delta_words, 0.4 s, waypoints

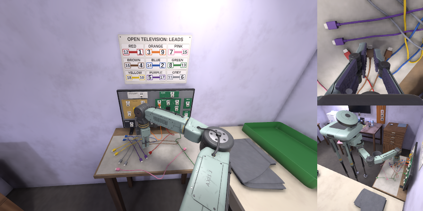R -87 526 493, 0 100 0, -41 0 91, 13. Base. Head -3 27. Camera 567, 0 45 89, 100 0 0

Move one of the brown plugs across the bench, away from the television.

R right 1 up 13 away 1 tipaway 0 close 13
